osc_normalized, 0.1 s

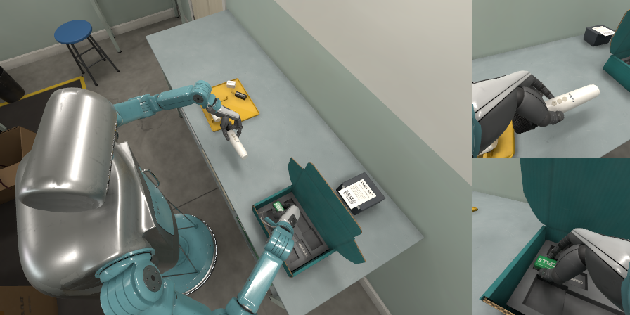R 523 -168 43, -2 56 -83, 100 1 -2, 14, tips 16 26 124, 16 66 125, 6 44 66. L 492 173 106, -20 -54 -81, -97 0 24, 18, tips 16 -24 124, 15 -70 125, 7 -45 63. Base. Camera 284 -336 939, 19 43 -88, 89 -45 -3

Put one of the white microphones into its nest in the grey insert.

[0.000, 0.000, 0.000, 0.000, 0.000, 0.000, 1.00, -0.002, -0.023, 0.006, -0.002, 0.011, 0.006, 0.000, 0.000, 0.000, 0.000, 0.000, 0.000, 0.000, 0.000, 0.000, 0.94, 0.000, 0.000, 0.000, 0.000, 0.000, 0.000, 0.000, 0.000, 0.000, 0.000, 0.000, 0.000]
